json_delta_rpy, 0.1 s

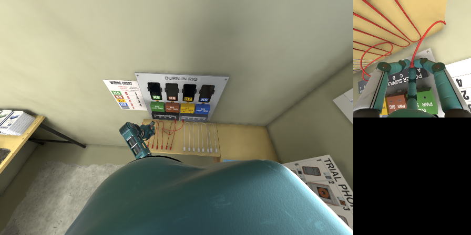R 531 -82 109, 55 -54 -64, 79 9 61, 10, tips 0 -13 151, 11 6 151, -12 7 151. Base. Head -30 57. Camera 90 -34 855, 47 -27 -84, -49 -87 0

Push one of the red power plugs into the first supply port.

{"arm": {"position": {"x": 5.0, "y": -7.0, "z": -1.2}, "rotation": {"roll": -2.4, "pitch": 3.0, "yaw": 6.2}, "grip": 0.00, "index": {"index_x": -0.6, "index_y": -1.0, "index_z": -0.2}}}
